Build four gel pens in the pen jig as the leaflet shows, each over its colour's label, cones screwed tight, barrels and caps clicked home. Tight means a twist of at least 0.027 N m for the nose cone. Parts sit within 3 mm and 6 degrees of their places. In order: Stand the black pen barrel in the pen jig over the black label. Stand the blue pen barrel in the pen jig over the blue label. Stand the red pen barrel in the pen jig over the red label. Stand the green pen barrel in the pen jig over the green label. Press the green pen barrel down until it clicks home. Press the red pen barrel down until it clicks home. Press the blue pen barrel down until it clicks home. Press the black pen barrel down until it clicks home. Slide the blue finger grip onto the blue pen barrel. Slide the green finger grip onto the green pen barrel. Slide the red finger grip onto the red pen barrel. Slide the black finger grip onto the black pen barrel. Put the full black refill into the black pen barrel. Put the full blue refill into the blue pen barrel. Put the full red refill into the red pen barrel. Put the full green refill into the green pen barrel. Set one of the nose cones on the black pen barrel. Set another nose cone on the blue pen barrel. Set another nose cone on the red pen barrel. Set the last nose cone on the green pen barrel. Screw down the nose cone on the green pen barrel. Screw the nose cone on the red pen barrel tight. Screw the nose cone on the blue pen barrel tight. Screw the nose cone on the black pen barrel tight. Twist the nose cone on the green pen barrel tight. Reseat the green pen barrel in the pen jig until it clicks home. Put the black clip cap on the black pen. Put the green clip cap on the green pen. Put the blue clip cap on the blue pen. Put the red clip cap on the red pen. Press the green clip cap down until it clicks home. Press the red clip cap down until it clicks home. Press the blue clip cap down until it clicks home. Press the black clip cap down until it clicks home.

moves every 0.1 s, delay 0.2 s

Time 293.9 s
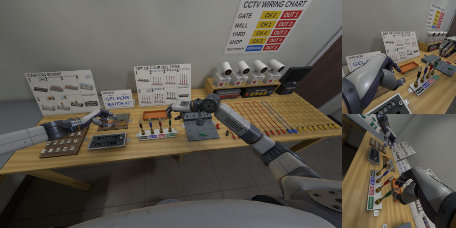C549 R503625349467593513411464528022t515528624i523564625m507566625r490540566l479539560e601611288 L424625342572568511486530406010t515471624i515436625m507456574r490460566l479461560e361558250 E493549

R504499509486497510500
R502502508489497508500
R499506506492498506500
R494511502
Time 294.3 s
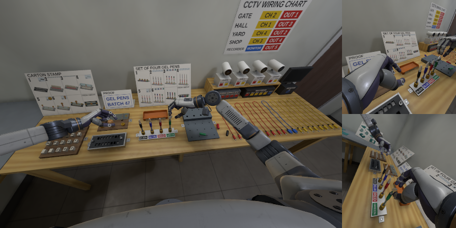C549 R504624352453588492416457533021t515529625i523565625m507565625r490540566l479539560e598612289 L424625342572568511486530406010t515471624i515436625m507456574r490460566l479461560e361558250 E493549

R492513499
R492513498
R494510498
R497506499
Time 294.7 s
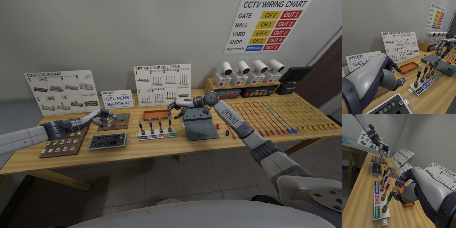C549 R502627353448584485418455535021t515529625i523565625m507565625r490540566l479539560e594614290 L424625342572568511486530406010t515471624i515436625m507456574r490460566l479461560e361558250 E493549

hold
R500501500
hold
hold
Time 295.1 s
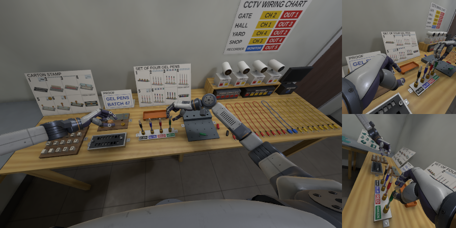C549 R500630353448584485418455535021t515529625i523565625m507565625r490540566l479539560e593616289 L424625342572568511486530406010t515471624i515436625m507456574r490460566l479461560e361558250 E493549

hold
Rt500505500i500495500m500495500
hold
Rt500505500i500495500m500495500
Rt500505500i500495500m500495500
Rt500505500i500495500m500495500
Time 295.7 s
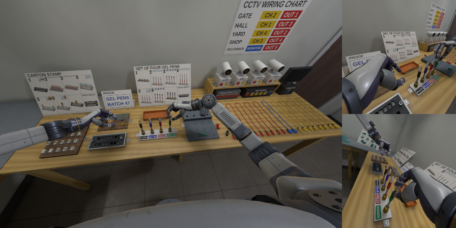C549 R500630353448584485418455535013t515533625i523561625m507560625r490540566l479539560e593616289 L424625342572568511486530406010t515471624i515436625m507456574r490460566l479461560e361558250 E493549

Rt500505500i500495500m500494500
Rt500502499i500498499m500499499
Rt500505498i499497499m500498499r500501498l500500499
Rr500500497l500500498
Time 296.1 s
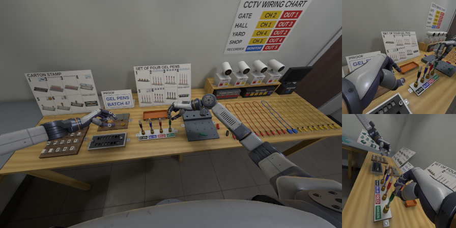C549 R500630353448584485418455535005t515536625i524557626m507556626r490540566l479539560e593616289 L424625342572568511486530406010t515471624i515436625m507456574r490460566l479461560e361558250 E493549

Rr500500497l500500497
Rm499498499r500500497
hold
Rr499501498l500501498
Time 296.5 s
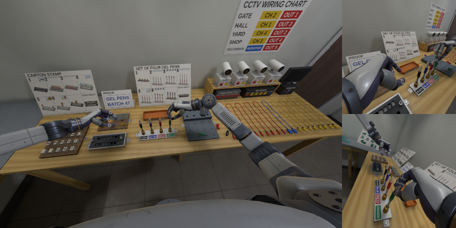C549 R500630353448584485418455535005t515537624i524557626m506556626r490540562l479539557e593616289 L424625342572568511486530406010t515471624i515436625m507456574r490460566l479461560e361558250 E493549

R500500500500500499500
R499499500501500495500
R498498499503500490500
R497497499504500485500
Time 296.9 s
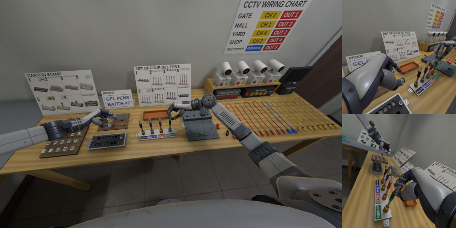C549 R500630353450586486416457534005t515537624i524557626m506556625r490541561l478540555e593615290 L424625342572568511486530406010t515471624i515436625m507456574r490460566l479461560e361558250 E493549

R496497498505500482500
R496496499506500482500
R496497498506500482500
R496497499505500482500
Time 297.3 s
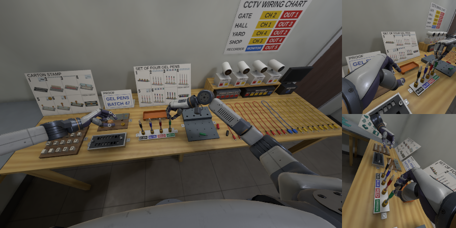C549 R500630352471595492409475532005t515537624i524557626m506556625r490541561l478540555e593609296 L424625342572568511486530406010t515471624i515436625m507456574r490460566l479461560e361558250 E493549

R496497499505500483500
R497496499504500485500
R498495499503500489500
R499491500502500494500
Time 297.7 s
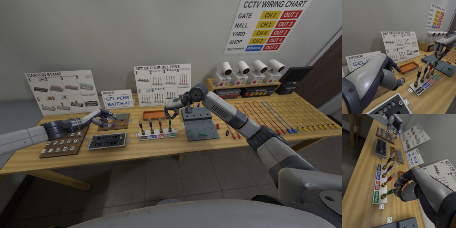C549 R499629352492600498405493531005t515537624i524557626m506556625r490541561l478540555e591605301 L424625342572568511486530406010t515471624i515436625m507456574r490460566l479461560e361558250 E493549

R500488500
R500490500
hold
hold
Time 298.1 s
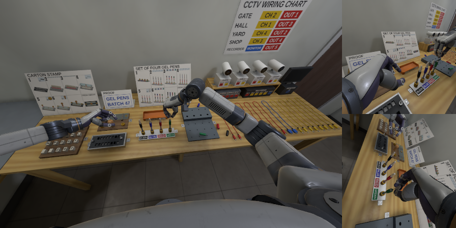C549 R499625352500600500405500531005t515537624i524557626m506556625r490541561l478540555e589601305 L424625342572568511486530406010t515471624i515436625m507456574r490460566l479461560e361558250 E493549

hold
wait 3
R501502500498500503500
R501504500496500506500
R502505500496500506500
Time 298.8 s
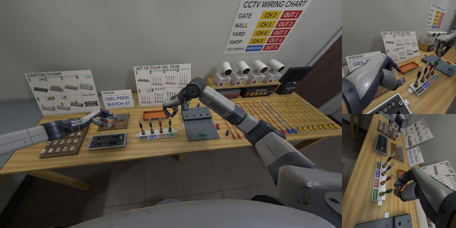C549 R499625352499600500405499531005t515537624i524557626m506556625r490541561l478540555e589601305 L424625342572568511486530406010t515471624i515436625m507456574r490460566l479461560e361558250 E493549

R501504500497500504500
R501508500498500502500
R500513500
R499515499
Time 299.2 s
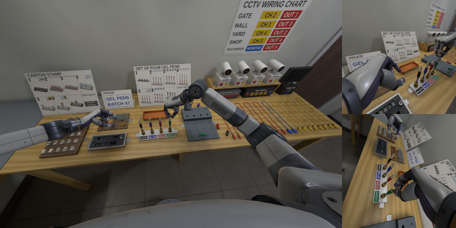C549 R499626352492600495405494531005t515537624i524557626m506556625r490541561l478540555e590603303 L424625342572568511486530406010t515471624i515436625m507456574r490460566l479461560e361558250 E493549

R499513500
R500511500
R501509500
R500505500
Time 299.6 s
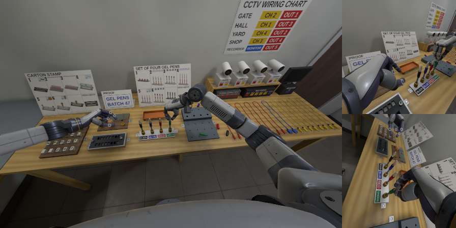C549 R499631352492600494405494531005t515537624i524557626m506556625r490541561l478540555e590605301 L424625342572568511486530406010t515471624i515436625m507456574r490460566l479461560e361558250 E493549

hold
hold
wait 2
R500499500
R500496500
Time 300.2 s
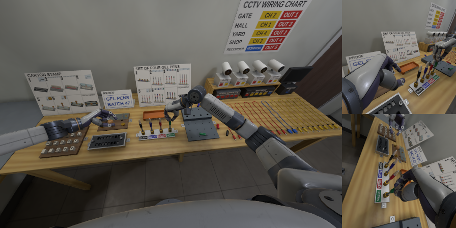C549 R499633352492600495405494531004t515537624i524557626m506555625r490541561l478540555e590606301 L424625342572568511486530406010t515471624i515436625m507456574r490460566l479461560e361558250 E493549

R500496500
hold
hold
hold
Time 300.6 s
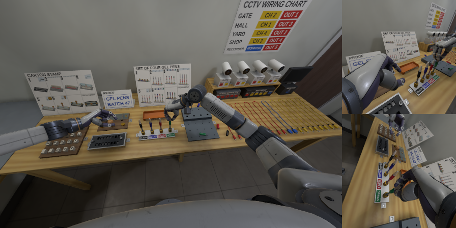C549 R499632352492600495405494531004t515537624i524557626m506555625r490541561l478540555e590605301 L424625342572568511486530406010t515471624i515436625m507456574r490460566l479461560e361558250 E493549

hold
R499501501498500501500
R498502501496500501500
R498502501497500501500
hold
R501502500
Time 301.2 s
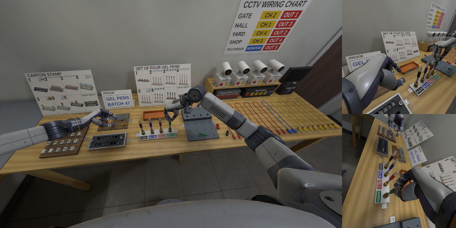C549 R499633352491599492405494532004t515537624i524557626m506555625r490541561l478540555e589605301 L424625342572568511486530406010t515471624i515436625m507456574r490460566l479461560e361558250 E493549

R501503500
R500504500
R500504500
hold
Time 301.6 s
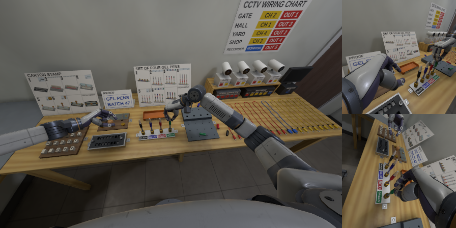C549 R499633352491599491405494532004t515537624i524557626m506555625r490541561l478540555e589606301 L424625342572568511486530406010t515471624i515436625m507456574r490460566l479461560e361558250 E493549

hold
hold
hold
hold
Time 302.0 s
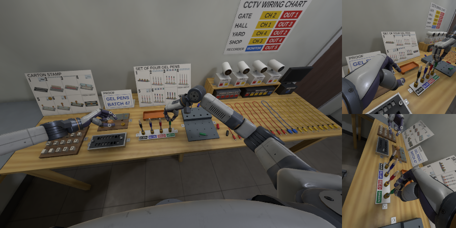C549 R499634352490599491405494532004t515537624i524557626m506555625r490541561l478540555e589606301 L424625342572568511486530406010t515471624i515436625m507456574r490460566l479461560e361558250 E493549

hold
Rt500502499m501500500
Rt500501500i500499500m501500500
Rt500499500i500501500m500501500
